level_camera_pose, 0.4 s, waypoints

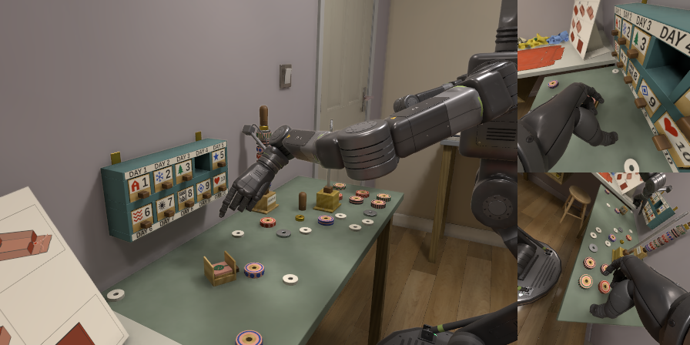R 480 367 1331, 0 100 0, -73 0 -69, 45, tips 15 6 124, 15 88 125, 6 44 74, -10 40 66, -21 39 59. L -76 369 911, -48 85 21, 40 0 92, 45, tips 16 -6 124, 15 -87 125, 7 -44 74, -10 -40 66, -21 -39 59. Base. Camera 499, 0 29 96, 100 1 0
R620592583500600500427500431045t500500500i500500500m500500500r500500500l500500500 L481592478452585521540500592045t500500500i500500500m500500500r500500500l500500500 B500500500

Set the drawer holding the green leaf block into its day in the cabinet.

R620592582500600500428500431045 L483597465451587499498500600045r500500499
